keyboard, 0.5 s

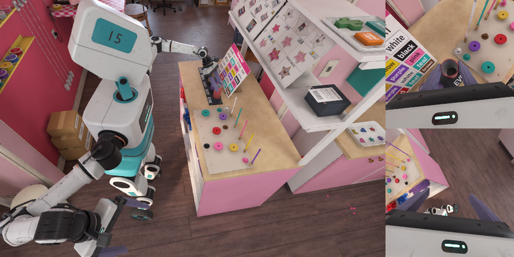R -157 687 121, 44 89 15, -41 34 -85, 128. L 219 887 1041, 49 82 -30, -51 0 -86, 53. Base. Camera 1878, 3 80 60, 100 -4 0

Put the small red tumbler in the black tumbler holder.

L> f5 z23
